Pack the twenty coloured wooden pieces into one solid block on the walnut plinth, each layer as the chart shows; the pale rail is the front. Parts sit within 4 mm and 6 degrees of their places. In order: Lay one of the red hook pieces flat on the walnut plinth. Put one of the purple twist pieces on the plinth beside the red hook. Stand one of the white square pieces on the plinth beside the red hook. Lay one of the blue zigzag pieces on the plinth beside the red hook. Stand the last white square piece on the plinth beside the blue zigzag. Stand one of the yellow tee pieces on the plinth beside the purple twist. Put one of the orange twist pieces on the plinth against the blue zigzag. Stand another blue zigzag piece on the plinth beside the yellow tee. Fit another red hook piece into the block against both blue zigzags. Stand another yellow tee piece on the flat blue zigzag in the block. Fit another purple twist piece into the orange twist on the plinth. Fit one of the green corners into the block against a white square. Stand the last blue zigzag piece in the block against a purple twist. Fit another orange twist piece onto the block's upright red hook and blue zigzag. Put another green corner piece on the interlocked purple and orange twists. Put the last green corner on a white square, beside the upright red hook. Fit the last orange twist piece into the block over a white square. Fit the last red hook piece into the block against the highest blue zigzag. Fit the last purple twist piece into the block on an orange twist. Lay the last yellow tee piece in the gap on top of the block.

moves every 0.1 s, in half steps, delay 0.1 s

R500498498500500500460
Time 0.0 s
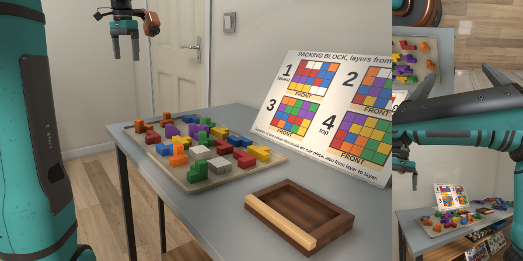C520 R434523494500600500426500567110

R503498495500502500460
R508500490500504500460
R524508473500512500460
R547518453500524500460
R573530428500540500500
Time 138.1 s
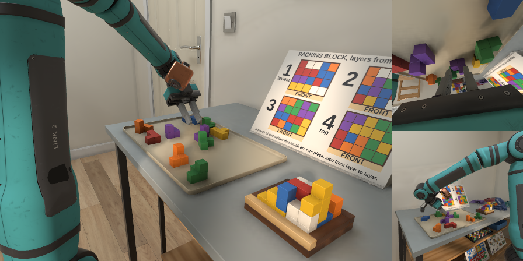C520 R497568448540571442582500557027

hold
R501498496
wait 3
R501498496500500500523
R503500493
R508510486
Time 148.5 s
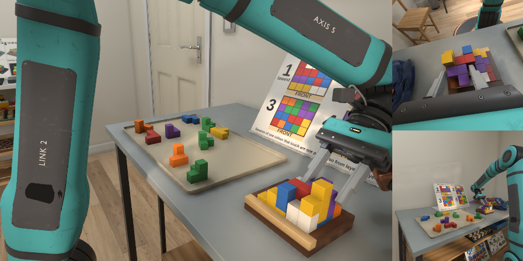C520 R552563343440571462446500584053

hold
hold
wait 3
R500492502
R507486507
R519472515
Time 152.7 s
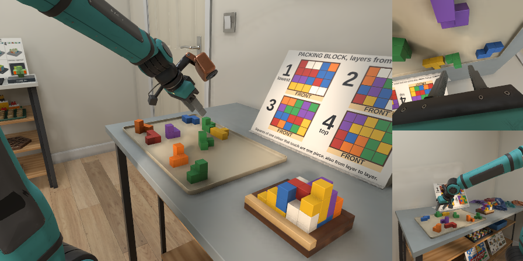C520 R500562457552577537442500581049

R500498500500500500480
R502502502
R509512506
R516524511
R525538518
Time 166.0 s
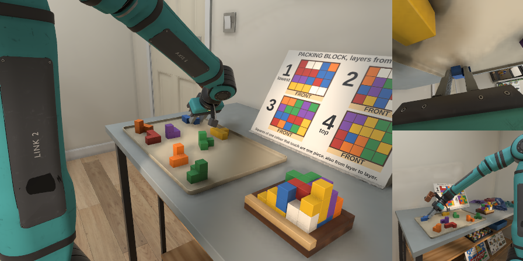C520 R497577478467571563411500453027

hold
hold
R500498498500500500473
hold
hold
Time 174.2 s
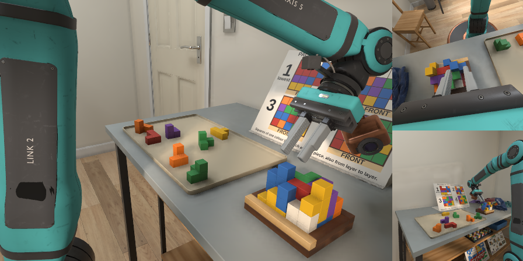C520 R542552358442574465449500586027

R395512616524538449500
R384516626523542445500
R382516628522544441500
R384514628518544442500
R391512617515540447500
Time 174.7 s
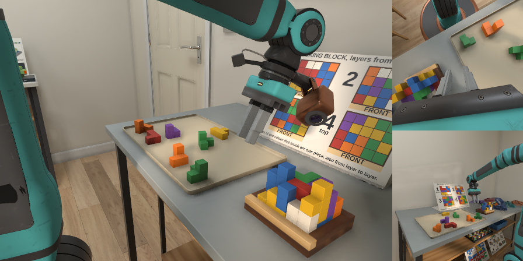C520 R523554381465593488472502596027

R399510607510534454500
R408510598507528460500
R412508591506524464500
R416506586505522469500
R417506582503520471500
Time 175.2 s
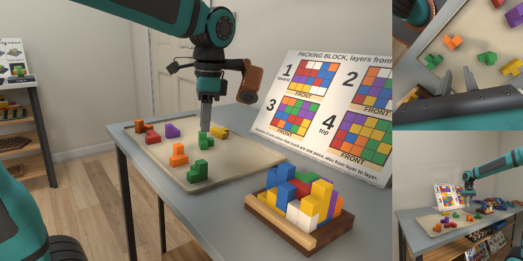C520 R502557404497600498496502600027

R419506581501520473500
R419508579502518475500
R419506579500518476500
R419506579500518476500
R419506579498518476500
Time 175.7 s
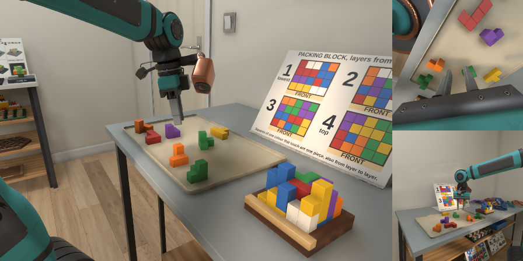C520 R485558421517598497510501599027

R417506580497518474500
R415504582495520472500
R411504585495522470500
R406506588492526467500
R401506593489528463500
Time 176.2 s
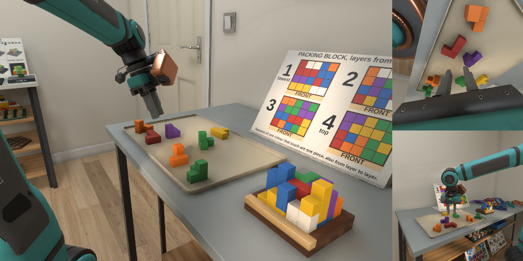C520 R468559438536593490525501597027

R399506595484532458500
R399506595480534457500
R411514581481530461500
R431530559485524470500
R457540534490514479500
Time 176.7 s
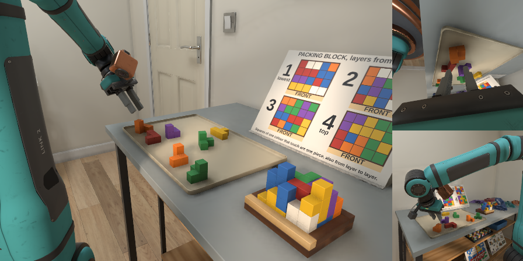C520 R448561458556577471546500589027

R480540516494508491500
R493528505
hold
hold
hold
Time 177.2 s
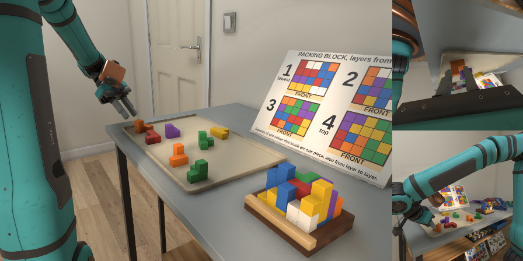C520 R443568462561571463552500586027

hold
hold
hold
R501498496
R503498495
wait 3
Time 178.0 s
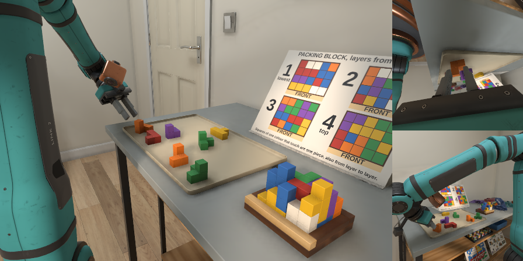C520 R443568462560571463551500586027

R500498498500500500523
R503500495
R510510490
R522522484
R533534478
R538540475
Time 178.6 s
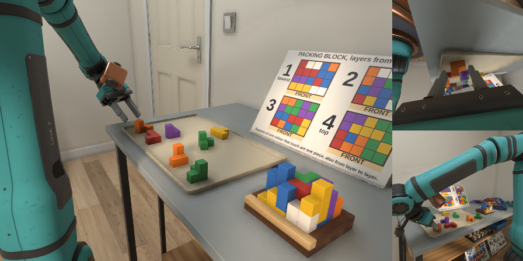C520 R445570461560571463551500586050

R533536478
R522524484
R511512492
hold
R502498498
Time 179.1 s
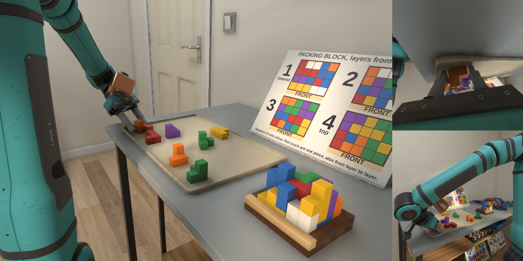C520 R450576458560571463552500586050

hold
hold
R500498498502500500460
R500498498500500500460
R500498498500500500460
R500498498500500500490
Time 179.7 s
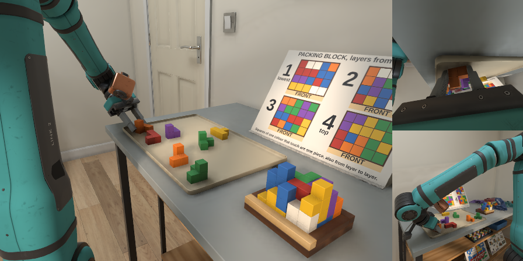C520 R451577458561571464551500586043

R500498498500500500490
R500498498500500500490
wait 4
R502488498
R501476496
R506444491502498502500
R513418481505494507500
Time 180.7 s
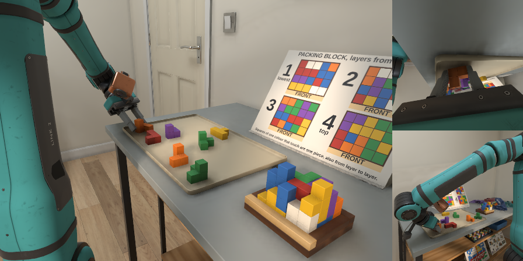C520 R451575458561571463551501586043

R533402460511486518500
R554406436515478530500
R574428414519470537500
R584450400519466541500
R585470396517468540500
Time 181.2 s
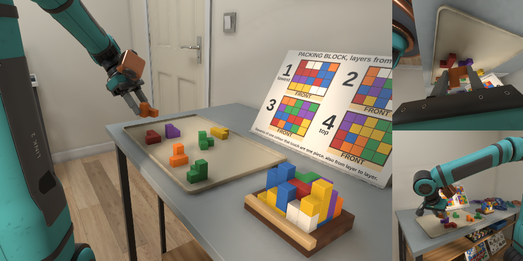C520 R458558449552581475542501591043

R582478398514472536500
R576482403510476533500
R572484410507478529500
R570484413506480525500
R566484415504482524500
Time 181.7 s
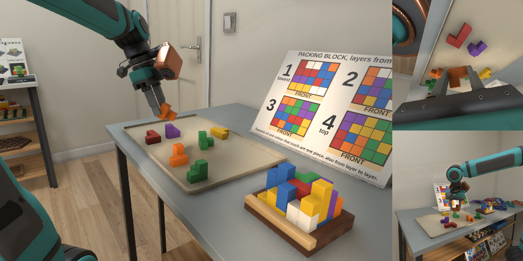C520 R475554428531595493522500598043

R566484415504482522500
R565484418502482522500
R565484418502484522500
R565484418500484524500
R564484416499482527500
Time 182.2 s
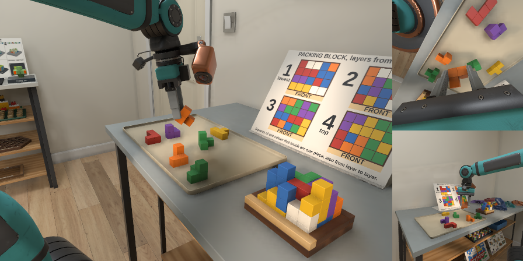C520 R489551411514599500508499600043

R566484415499480527500
R568484411497478529500
R569482407495476531500
R572482402494474536500
R580478390492468544500
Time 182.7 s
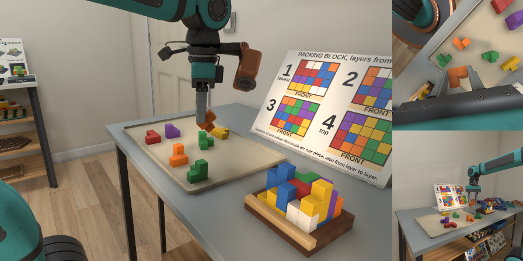C520 R503547393494600500494499600043

R588476377487462553500
R596472365482458560500
R599470359479456563500
R597468361474456561500
R592470368473458555500
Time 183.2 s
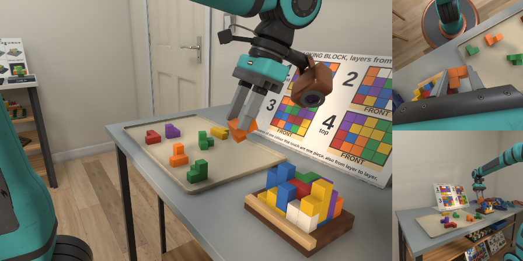C520 R521542368460591487468500595043

R575484393475466545500
R555500421479474532500
R531514456487484519500
R515520479
R505518493
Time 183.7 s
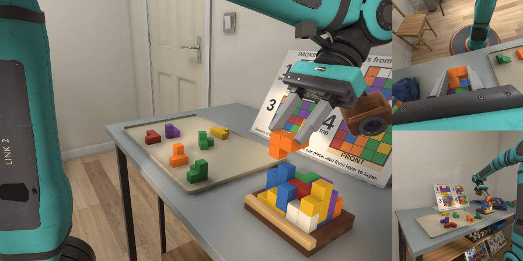C520 R536540347441572464447500585043

R500510498
hold
hold
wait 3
R496498503
hold
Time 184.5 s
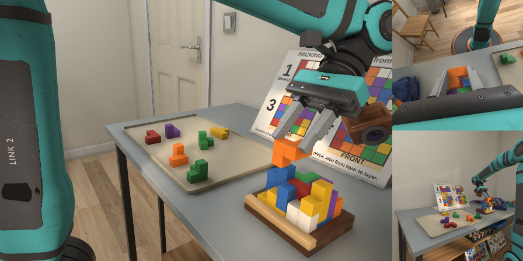C520 R536542346441571462446500584043

hold
hold
hold
R496500499500500500508
R496504499
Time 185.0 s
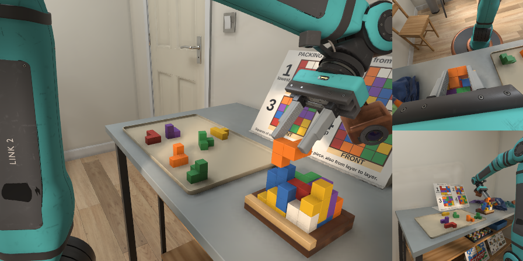C520 R536542346441571462446500584043

R494508499
R496510499
R496512501
R496512501498500500508
R496512501
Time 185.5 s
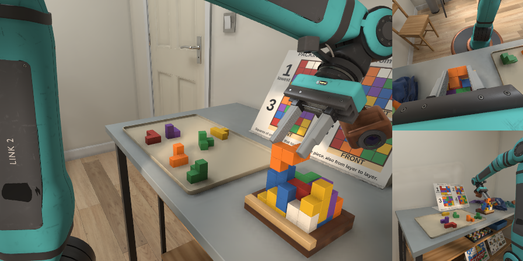C520 R536545346441571462446500584043

R496512499
R498512498
R498512500
R498512500
R498512500
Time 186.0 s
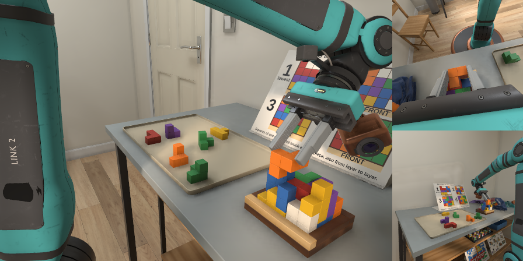C520 R536548346440570462446500584043

R498512500
R498512500
R498514500
R498514500
R498514500
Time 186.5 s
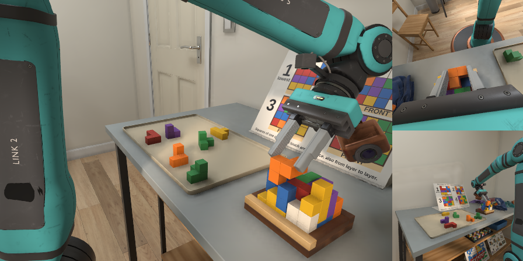C520 R536551346440570461446501584043

R498512500
R498512500
R500512500
R500512500
R500510500
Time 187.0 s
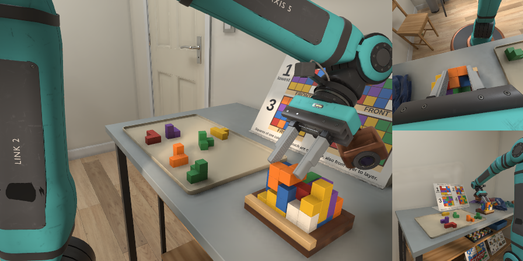C520 R536554346440570461446500584043

R498506498
hold
hold
R498502500
hold
hold
R498498500500500500500
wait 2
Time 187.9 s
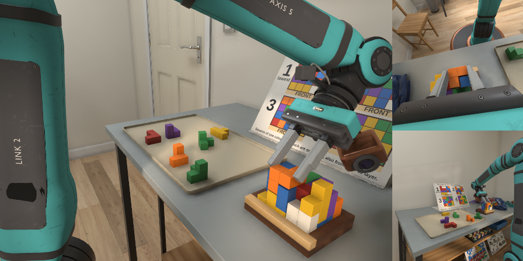C520 R536555346440570462446500584043

hold
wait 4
R498498500500500500510
R498498500500500500506
hold
hold
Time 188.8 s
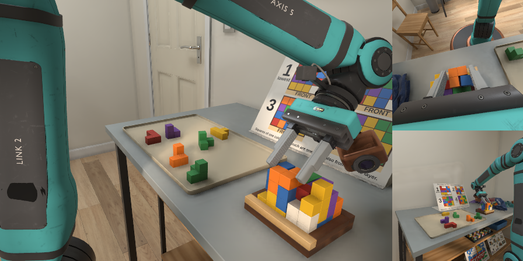C520 R536555346440570462446500584049

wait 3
R502494502
R507488507500500498500
R521470515
R528452521
R528434521503496495500
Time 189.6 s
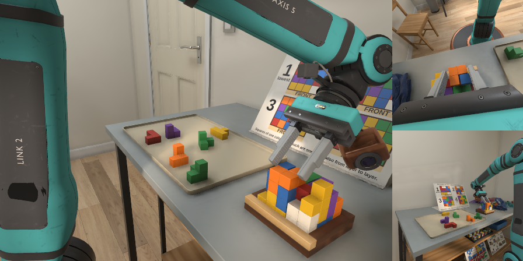C520 R538554347440570462446500584049

R516430520505492493500
R497452517513478483500
R479484518522464474500
R467514520534450464500
R458528526543440458500
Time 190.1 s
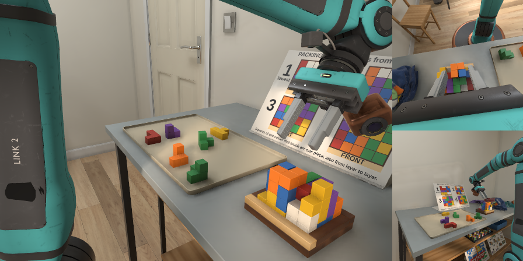C520 R541543351450577461438499578049

R455534532552434458500
R452536537556432462500
R450536539559432467500
R448534542563432475500
R444532542566432480500
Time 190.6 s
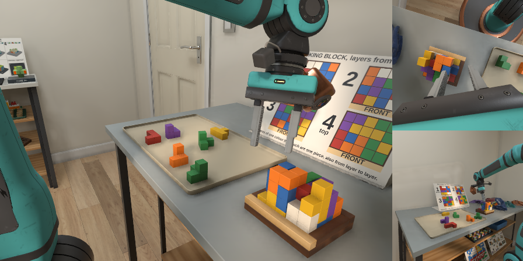C520 R532550358489597478409499542049

R443530543569432488500
R439530543570432494500
R434528542569432500500
R432526542568432508500
R430524539566434515500
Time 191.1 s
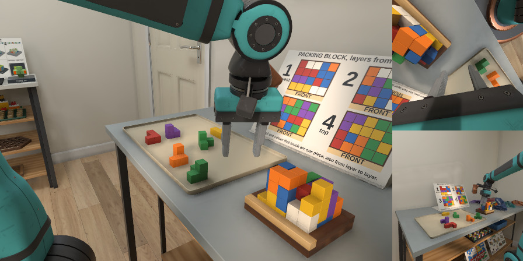C520 R520557367497597524400499492049

R437520533560440520500
R446516526550448520500
R460510517535464516500
R473504511520478511500
R487502504509490506500
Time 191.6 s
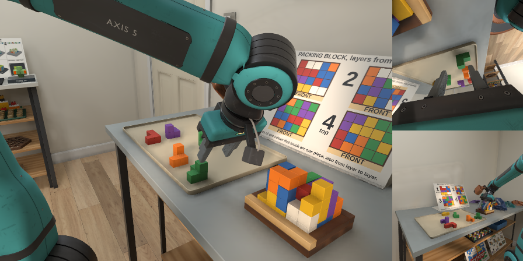C520 R508561374472580553412501452049

hold
R498500498
hold
hold
hold
hold
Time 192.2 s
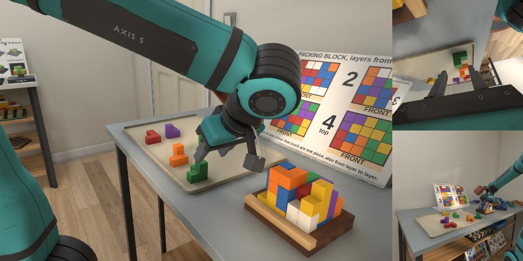C520 R506561375467577555414500448049

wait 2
R498500498500500500479
R496502501
R493512507
R487524519
R481540528
